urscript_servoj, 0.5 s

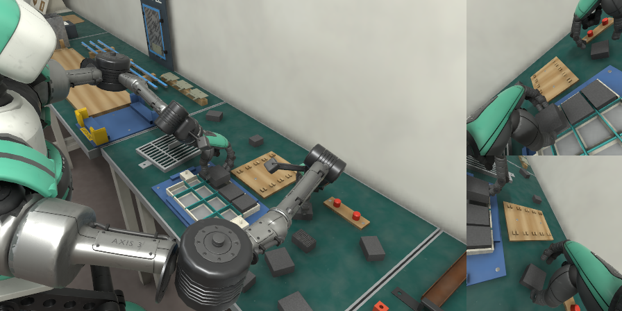R joints 85 34 -82 67 101 -53 -36, 637 -102 52, 0 2 -100, 48 88 2, 58, tips 15 10 125, 24 83 125, 6 83 125, -10 41 66, -21 39 59. L joints 84 40 -87 121 39 -92 93, 480 76 67, 1 0 -100, -97 -23 -1, 45, tips 15 -16 124, 24 -75 125, 7 -75 125, -10 -42 56, -22 -41 51. Torso joints 214. Base. Camera 215 -658 670, 32 75 -58, 92 -40 -2
servoj([1.4917, 0.5898, -1.4277, 1.1736, 1.7638, -0.9305, -0.6275]) # right
rq_move(100) # right
set_thumb([0.015, 0.010, 0.125]) # right
set_index([0.024, 0.083, 0.125]) # right
set_middle([0.006, 0.083, 0.125]) # right
set_ring([-0.010, 0.041, 0.066]) # right
set_little([-0.021, 0.039, 0.059]) # right
servoj([1.4679, 0.6965, -1.5225, 2.1104, 0.6758, -1.6118, 1.6294]) # left
rq_move(137) # left
set_thumb([0.015, -0.016, 0.124]) # left
set_index([0.024, -0.075, 0.125]) # left
set_middle([0.007, -0.075, 0.125]) # left
set_ring([-0.010, -0.042, 0.056]) # left
set_little([-0.022, -0.041, 0.051]) # left
set_torso([0.214])
set_base([0.000, 0.000, 0.0000])

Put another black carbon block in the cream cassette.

servoj([1.4851, 0.5803, -1.4296, 1.1612, 1.7594, -0.9296, -0.6415]) # right
rq_move(101) # right
set_little([-0.021, 0.039, 0.060]) # right
servoj([1.4656, 0.6912, -1.5203, 2.0930, 0.6837, -1.6061, 1.6213]) # left
rq_move(175) # left
set_thumb([0.016, -0.028, 0.123]) # left
set_index([0.023, -0.070, 0.124]) # left
set_middle([0.006, -0.069, 0.124]) # left
set_ring([-0.011, -0.042, 0.056]) # left
set_base([0.000, 0.000, 0.0001])
